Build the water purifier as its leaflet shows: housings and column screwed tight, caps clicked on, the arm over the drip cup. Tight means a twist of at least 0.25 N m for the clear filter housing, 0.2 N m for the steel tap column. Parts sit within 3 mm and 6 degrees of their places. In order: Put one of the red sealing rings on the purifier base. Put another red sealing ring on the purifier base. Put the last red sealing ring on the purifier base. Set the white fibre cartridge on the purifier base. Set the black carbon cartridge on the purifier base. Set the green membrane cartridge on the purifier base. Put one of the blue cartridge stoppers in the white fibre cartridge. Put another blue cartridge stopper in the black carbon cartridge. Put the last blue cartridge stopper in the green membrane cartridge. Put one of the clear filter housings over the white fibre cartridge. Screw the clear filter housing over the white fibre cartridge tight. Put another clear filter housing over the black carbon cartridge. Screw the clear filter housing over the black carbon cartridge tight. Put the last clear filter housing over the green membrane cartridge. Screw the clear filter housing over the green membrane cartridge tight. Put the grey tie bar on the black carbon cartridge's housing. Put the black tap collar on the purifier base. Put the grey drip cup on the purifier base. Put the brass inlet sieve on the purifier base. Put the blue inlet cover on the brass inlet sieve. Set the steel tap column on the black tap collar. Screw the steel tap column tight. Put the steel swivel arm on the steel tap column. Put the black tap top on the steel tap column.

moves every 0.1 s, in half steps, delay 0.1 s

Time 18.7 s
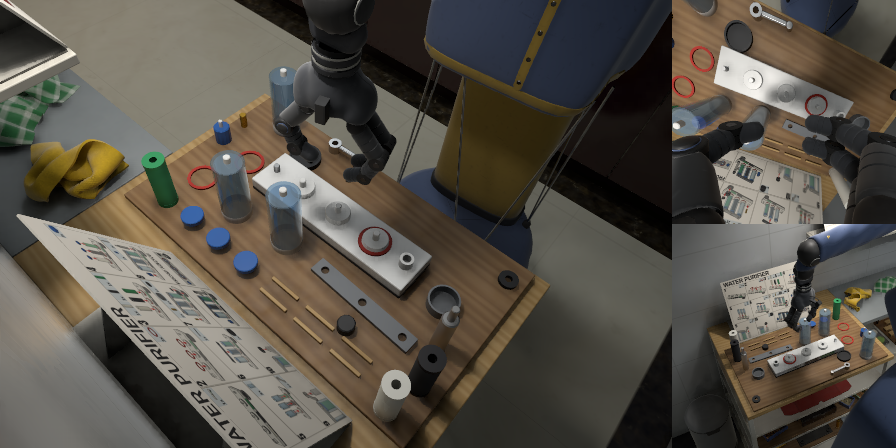C555 R502640379501600500597499476049t500463662i515535662m485535662e449524470

R448498528501414501500t500499499e487492543
R450498529501416501500e488492544
R450498529500416500500e489492545
R448496528500416500500
R448496528500416503500
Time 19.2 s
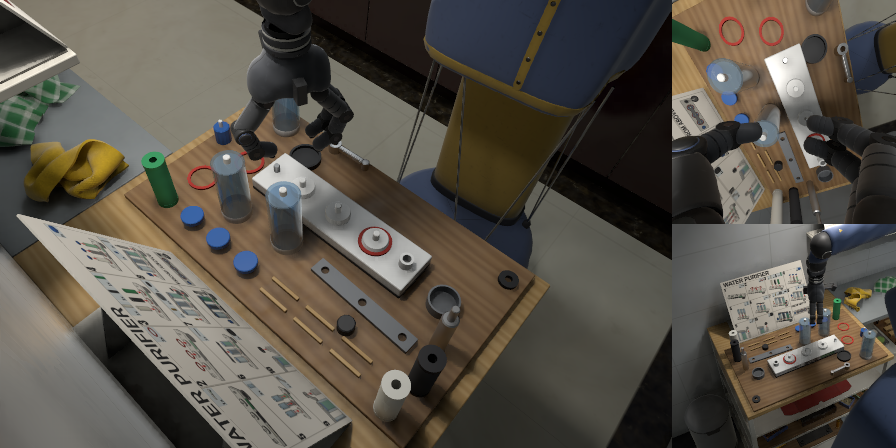C555 R487640387501600500584499554051t500462661i515536662m485536662e446521483

R450498529500416503500e492494540
R450498529500416500500e494492541
R448498531500416500500e494494541
R448496528499416501500e495494540
R448496528499416501500e495496537
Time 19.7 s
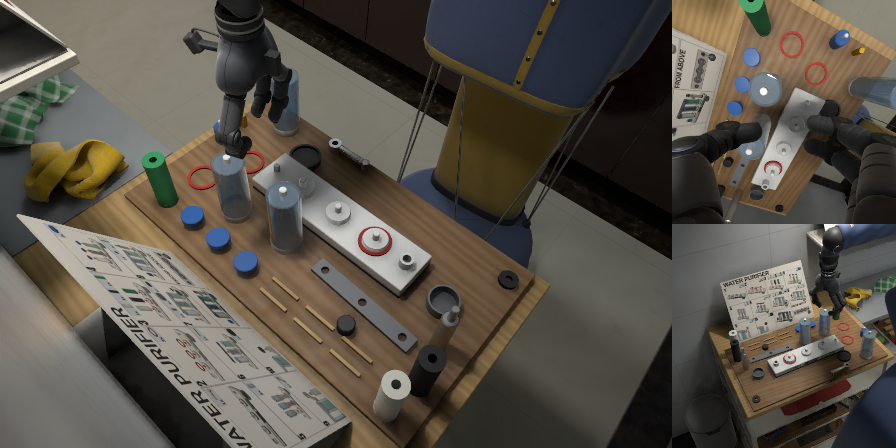C555 R473640394501600500521499598051t500462661i515536662m485536662e445518495

R450496529501418501500e496496533
R451498528501420501500e498496531
R451498525499420501500e498496531
R451496528499420501500e499494533
R451508528500418500500e496500527
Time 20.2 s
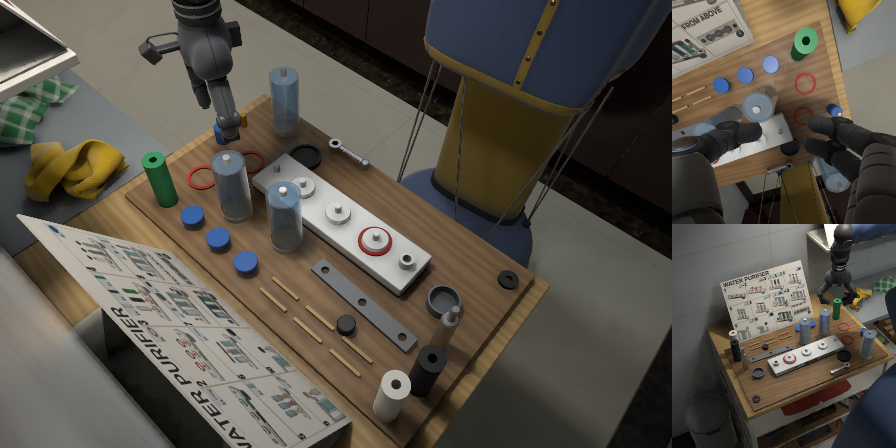C555 R458640402500600501447500585051t500462661i515536662m485536662e445516505

R450524529500416500500e493508521
R452550526500422503500e472540517
R459578522500434503500e455568509
R471602519500452500500e457570495
R485612513500472500500e467560482
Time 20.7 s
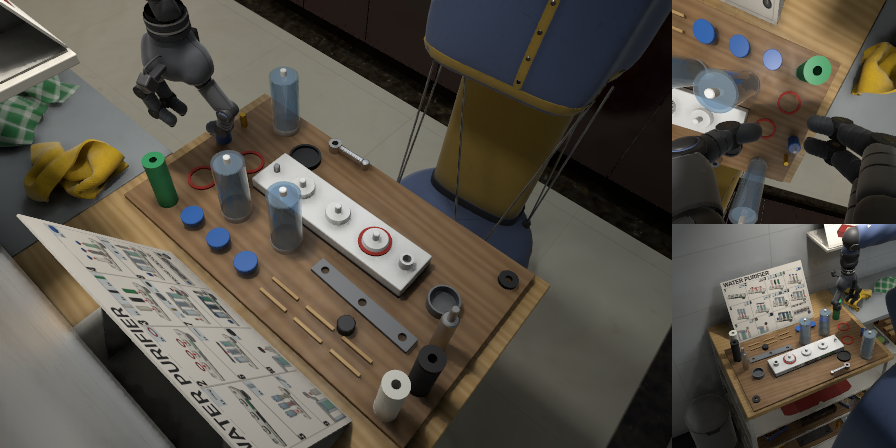C555 R446657408501600501406500535051t500462661i515536662m485536662e438527508

R497608506499488501500e464572479
R503596503e460586487
R504578501e467576491
R504548501e479552496
R504520501e485536505
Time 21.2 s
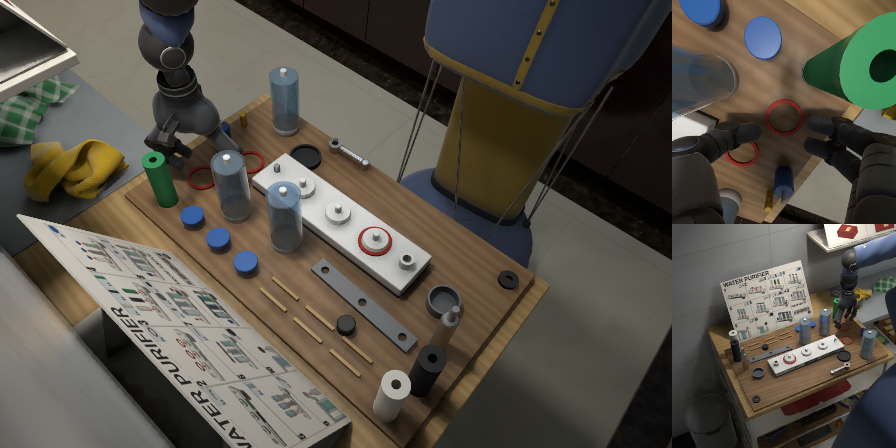C555 R445681409500600501404500529051t500462661i515536662m485536662e430543503

R504504501e486532509
R503500500e489526506
Re494516500
R503498500
hold
